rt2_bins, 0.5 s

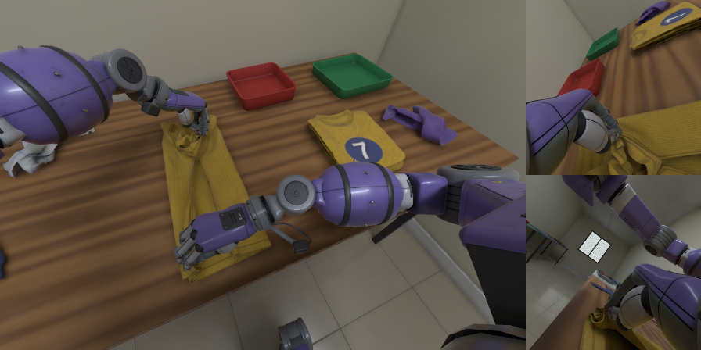R 318 54 39, 0 68 -74, 0 74 68, 0, tips 16 49 121, 23 56 126, 8 57 127, -13 49 122. L 639 -30 58, 0 1 -100, -40 92 0, 0, tips 18 -53 119, 23 -57 126, 5 -48 123, -12 -48 122. Base. Head -23 53. Camera 178 -28 435, 55 -23 -80, -38 -92 0

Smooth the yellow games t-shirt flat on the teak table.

0 128 143 132 105 127 127 255 128 128 128 128 128 128 128 128 128 128 128 128 130 156 148 126 128 130 255 128 128 128 128 128 128 128 128 128 128 128 128 128 128 128 128 128
